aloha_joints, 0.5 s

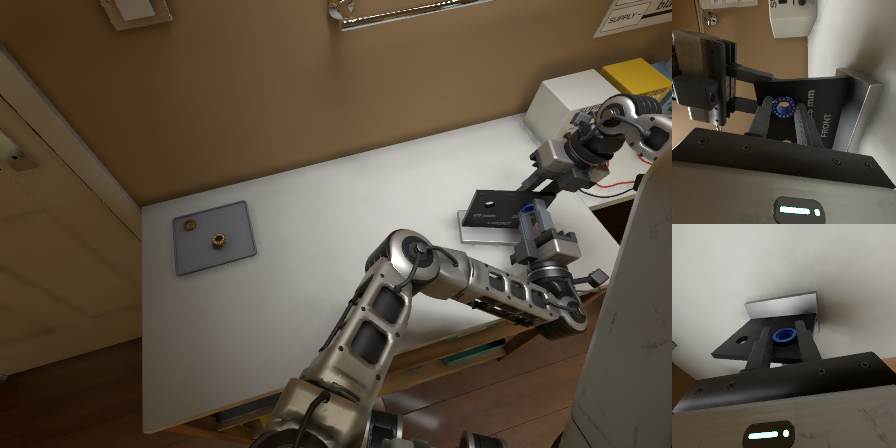R joints 104 11 -124 48 -41 72 16, 586 -77 100, -5 30 -95, 14 -94 -30, 32. L joints 76 -10 -114 76 -5 -98 -173, 554 -81 95, 99 14 0, -4 28 -96, 32. Torso joints 296. Base. Camera 84 174 690, 52 15 -84, 22 -98 -4
[1.331, -0.176, -1.983, 1.321, -0.092, -1.710, -3.013, 0.29, 1.812, 0.192, -2.156, 0.830, -0.718, 1.265, 0.281, 0.29, 0.296, 0.000, 0.000, 0.000]

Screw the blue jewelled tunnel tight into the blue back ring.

[1.329, -0.176, -1.983, 1.319, -0.096, -1.710, -3.010, 0.42, 1.815, 0.196, -2.156, 0.842, -0.719, 1.260, 0.285, 0.00, 0.296, 0.000, 0.000, 0.000]
